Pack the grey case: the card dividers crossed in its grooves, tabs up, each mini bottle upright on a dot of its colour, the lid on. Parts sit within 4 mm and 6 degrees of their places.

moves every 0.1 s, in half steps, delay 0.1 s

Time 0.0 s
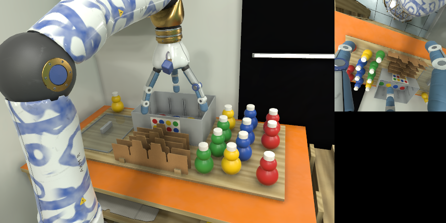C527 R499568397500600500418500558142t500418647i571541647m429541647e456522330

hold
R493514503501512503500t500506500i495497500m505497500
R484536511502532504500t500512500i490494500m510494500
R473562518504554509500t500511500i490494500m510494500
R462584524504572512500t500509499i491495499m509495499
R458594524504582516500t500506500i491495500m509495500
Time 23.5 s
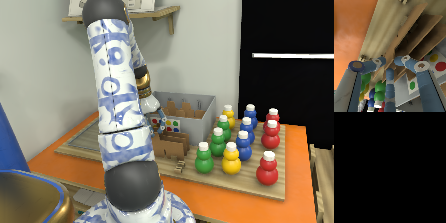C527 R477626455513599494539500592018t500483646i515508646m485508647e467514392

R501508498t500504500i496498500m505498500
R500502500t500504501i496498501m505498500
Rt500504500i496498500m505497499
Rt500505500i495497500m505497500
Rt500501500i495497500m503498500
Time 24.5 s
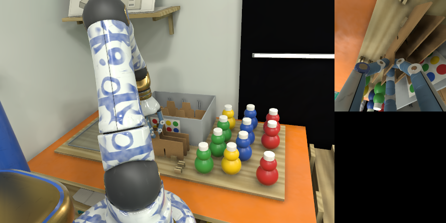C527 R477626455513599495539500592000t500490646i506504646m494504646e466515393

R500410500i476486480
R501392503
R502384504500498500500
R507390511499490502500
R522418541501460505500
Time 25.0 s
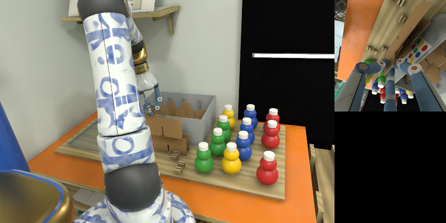C527 R477600455513599496538499593000t500491646i506504646m495504646e469509382

R536450576505430510500
R547478596508410510500
R552494604512404507500
R552500604514402504500
R554502605517402503500
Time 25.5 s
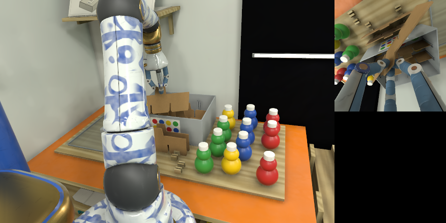C527 R487591476505600507471494596000t500491646i506504646m495504646e475513390

R552504604519402500500
R551504601521408496500
R541502583519424495500
R529502560516446496500
R515500533511470497500
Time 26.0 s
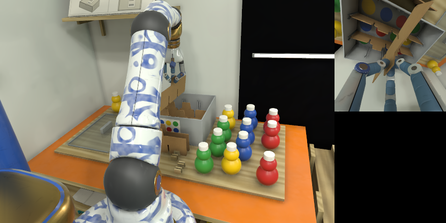C527 R499591500495598521413485546000t500491646i506504646m495504646e488526405

hold
hold
hold
R502514501503502499500
R502526501505502499500
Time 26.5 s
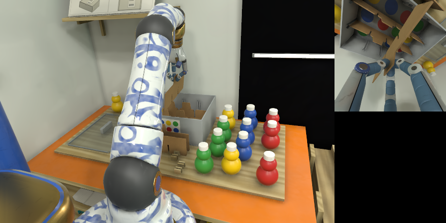C527 R501591503494597524409484538000t500491646i506504646m495504646e490529408

R501530498
R499524497501500498500
R497520501497500498500
R498516503492500498500
R499514506491500499500
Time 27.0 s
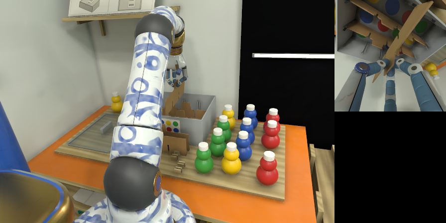C527 R501598503495597525409486539000t500491646i506504646m495504646e490528407

R498516508491500499500
R496526507493500496500
R494538506495500492500
R492542505496500491500
R491546504496500491500
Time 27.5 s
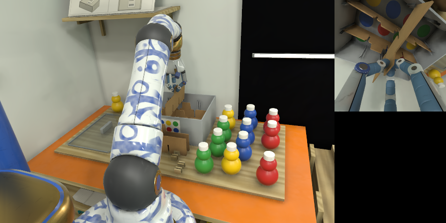C527 R500605505499598518409492540000t500491646i506504646m495504646e489534412

R491554504496500491500
R492562502496500491500
R493568503
R497566501
R500554500
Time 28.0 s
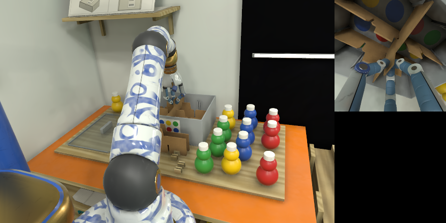C527 R498621505505599515408499540000t500491646i505504646m495504646e485539417

R500538500
R501520498
R501506498
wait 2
R500502500t500511494i487492491m513492491
R500504500t500501500i499500500m501500500
Rt500499500i501500500m499500500
Rt500498500i501500500m499500500
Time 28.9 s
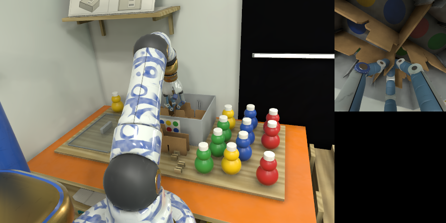C527 R498627505505599516408499540001t500490646i506505646m494505646e486541418

R500502500t500498499i501500499m499500499
R501494498t500498499i502501499m498501499
R501484498t500491500i510505500m490504500
R501472498t500492501i512505500m488505500
R499452497498504499500t500495501i509504501m491504501
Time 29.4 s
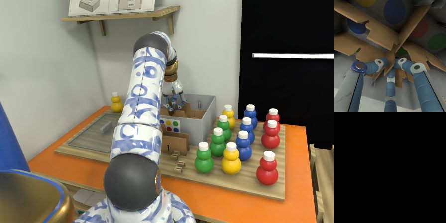C527 R498627505505599515408499540007t500487646i508506646m492507646e486541418

R496434488497514498500i504501501m497502501e480476486
R481438458496546500500i500500501
R468456425494578499500i499499500m501499500
R461476406493596496500
R459490401494602494500
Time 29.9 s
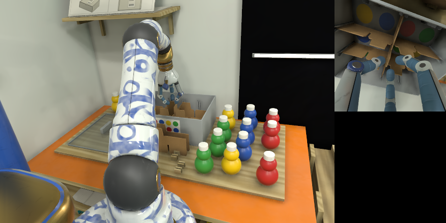C527 R496614500509599512419500559025t500480647i518510647m482511647e479531412

R458498400498606492500
R458502400500606488500
R459510401502602485500
R461520409502594485500
R474538435501568487500
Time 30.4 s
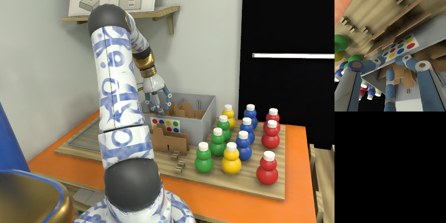C527 R484613472521598496506502600024t500480647i518510647m483510647e464519399

R486550466498538492500
R494538487498514496500
hold
R501500498500500500500
hold
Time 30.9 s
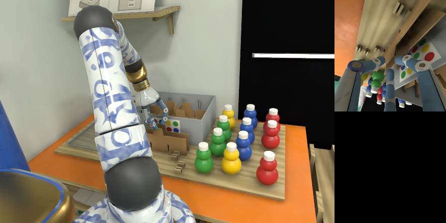C527 R480621462525596489539500592024t500480647i518510647m483510647e459520398

hold
hold
R498520499t500505500i495498500m504498500
R498540499e487514513
R500538500t500505500i495497500m504498500
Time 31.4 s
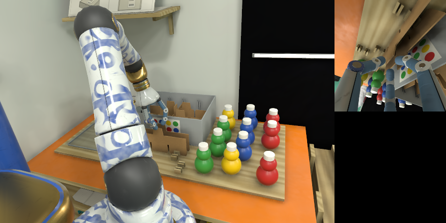C527 R480621462525596489539500592023t500480647i517510647m483510647e458521398

R500520500t500505500i495497500m504497500
R500508500t500505500i495497500m504497500
Rt500505500i495497500m505497500
Rt500505500i495497500m505497500
Rt500500499i499499499m505497499
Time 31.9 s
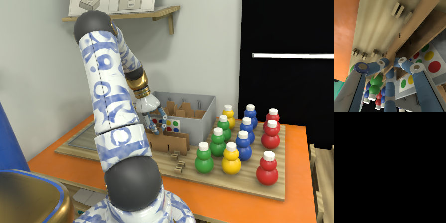C527 R480627462525596489539500592007t500489647i509506647m489506647e457523401

Rm506496499
Rt500507497i492495496m507496496
R501496498t500517493i483489490m514491490
R501486498t500523487i475485482m522486482
R500460500t500523486i475484480m524485480
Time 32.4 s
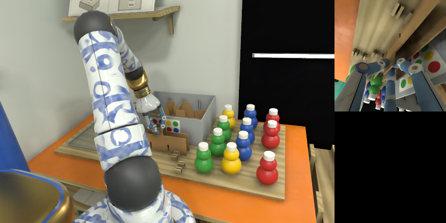C527 R480627462525596489539500592001t500490647i506505647m494505647e457523400

R500432500m523484480
R500406500
R502388501i477483480
R501382505500496500500
R502388515499486502500
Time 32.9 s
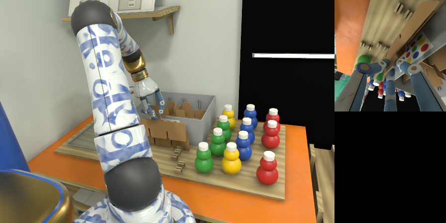C527 R480608462525596490539500592000t500492647i505505646m494504646e459517393

R500420547500456504500
R500456582502426508500
R500484600502410508500
R501496603504404505500
R499502602507404500500
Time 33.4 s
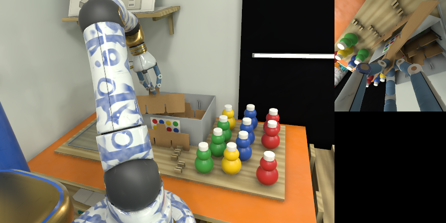C527 R480591474523597499502500600000t500491647i505504646m494504646e464517395

R499502602509404496500
R499502602511404493500i478482480m522483480
R501502599511408490500
R500502582512424488500
R499504560509446489500
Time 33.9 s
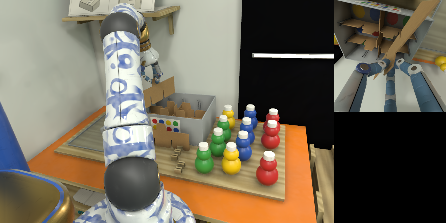C527 R480591504515596523421498561000t500491647i505504646m494504646e470527407

R498502534506470494500
R499502513504488498500
hold
hold
R500512500497500501500t500522486i479482481m521483481
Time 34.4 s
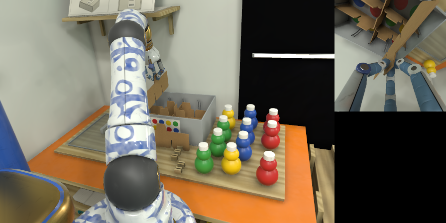C527 R480591512513594530408500539000t500491647i505504646m494504646e472530411

R498524499496500500500
R499528497496500500500
R499526497497500501500
R500522500495500501500
R501518503493500503500
